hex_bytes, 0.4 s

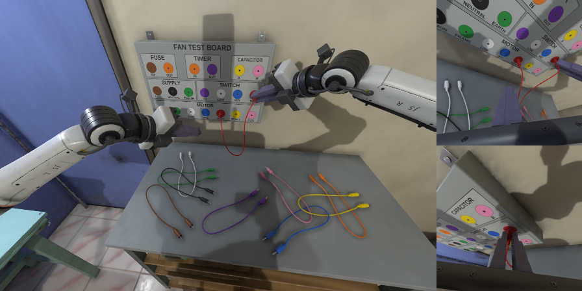R 132 219 520, -43 50 75, 71 70 -6, 10. L -72 297 426, 57 50 65, 70 -71 -8, 0. Base. Head 0 40. Camera 504, 0 64 77, 100 0 0

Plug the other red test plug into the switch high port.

7C67FC7BF7FD7FD7FEFFF800800800800800800FFF806801802800800
